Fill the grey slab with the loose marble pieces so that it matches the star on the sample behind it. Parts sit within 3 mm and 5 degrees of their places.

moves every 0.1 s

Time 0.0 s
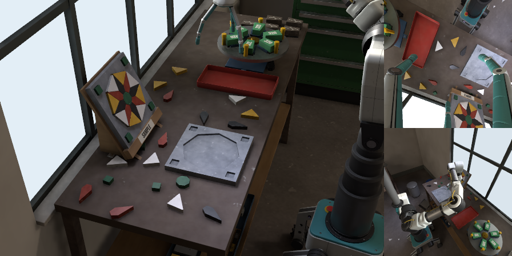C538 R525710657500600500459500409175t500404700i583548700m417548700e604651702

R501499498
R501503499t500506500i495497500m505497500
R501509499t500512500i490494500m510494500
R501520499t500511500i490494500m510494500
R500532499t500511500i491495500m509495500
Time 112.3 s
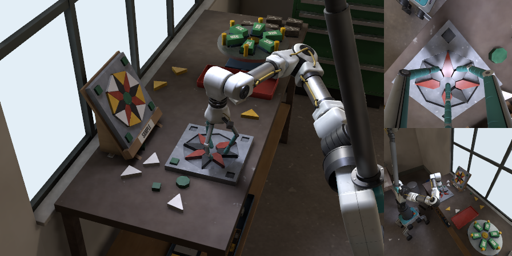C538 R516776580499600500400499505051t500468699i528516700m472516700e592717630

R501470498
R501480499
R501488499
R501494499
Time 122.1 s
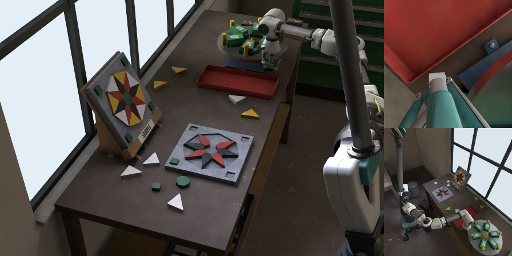C538 R581795727500600502491498600098t500578658i460467586m532482552e643723656

Rt500432541i518520424
Rt500438538i521520427
Rt500436540i523522425
Rt500436541
Ri521522426
Rt500435542i524522425
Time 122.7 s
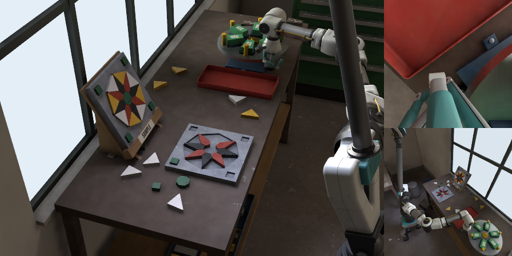C538 R582795729500600502492498600099t500579657i460467586m532482552e643723656

R501499498500499500500t500431543i523521424
R501500498499498500500t500440539i522521424
R502501498498497500500t500434540i517520425
R502501497497497500500t500441537i523521424
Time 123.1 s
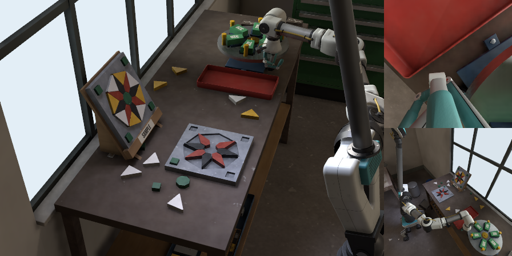C538 R582796729500600501490499599098t500579657i460467586m532482552e643723656

R504500494t500437539i517520425
R505498491498498500500t500436541
R507497489t500435542i520520427
R508497488498499500500t500435542i524522425
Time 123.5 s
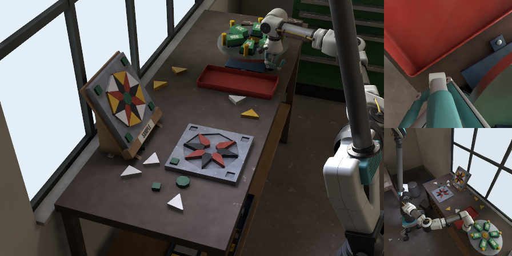C538 R584796726500600498487502599099t500579657i460467586m532482552e644723656

R509499488498500499500t500423546i520522426
R509500487t500413549i520520427
R510501487498500499500t500420547e507501499
R511503487t500414547i521522426e508500499
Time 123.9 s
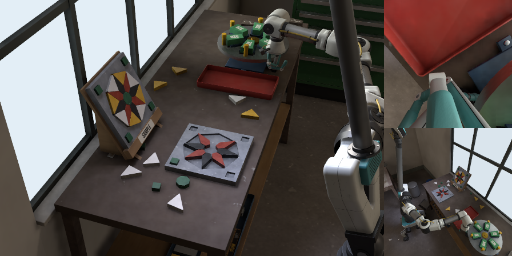C538 R586795723500600497487503599098t500578660i460467586m532482552e648724656

R511504488497500500500t500417545i521520427e507501499
R512503488497501500500i523521424
R512501488t500415544
R513500488t500417543i522521424
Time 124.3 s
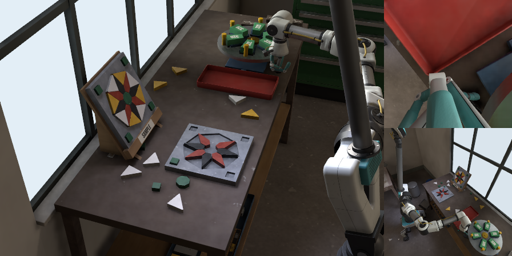C538 R589796720500600496487504599097t500577662i460467586m532482552e653724655

R512500488497501499500t500414545i517520425
R511500489t500417543i523521424
Rt500414544i517520425
R506501494t500417543
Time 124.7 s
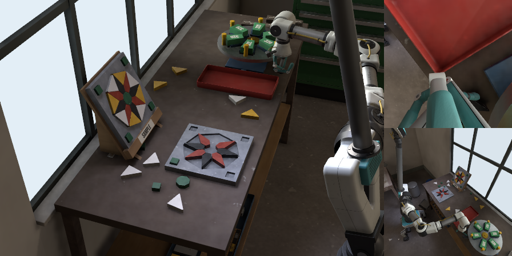C538 R592796717501600495487505599097t500577662i460467586m532482552e657725655

R503501496498500500500t500414544i520520427
Rt500417543i524522425
R502501498t500414545i520522426
Rt500417544i520520427
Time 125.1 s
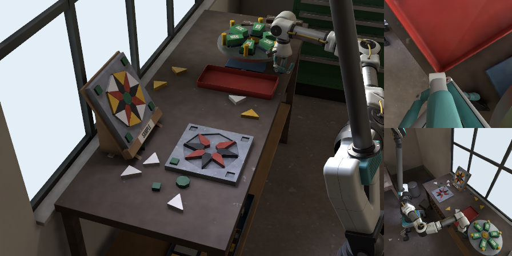C538 R592796717501600494487506599097t500577662i460467586m532482552e657725654

R502501497t500414545
R505501496499500500500t500417543i521520427
R507501494499499500500t500414544i521520426
R510500493498498500500t500417543i520520427
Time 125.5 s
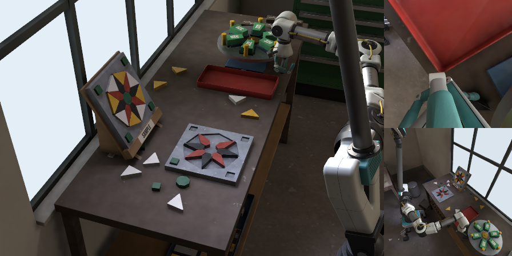C538 R593796717500600495486505599097t500576662i460467586m532482552e658726654

R511500493498497500500t500415544i524522425
R512500494498497499500t500417543i518520424
R512500494499497499500t500415544i521520427
R513500494t500417543i523521425
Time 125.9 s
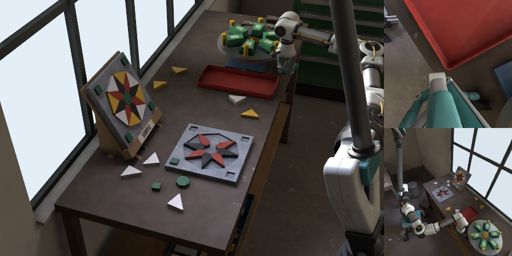C538 R596795715501600494482506598097t500576663i460467586m532482552e661727654

R511500494499498500500t500415544i523522425
R505498493t500417543i517520425
R499495492t500415544i520520427
R494487491t500417542i524522425
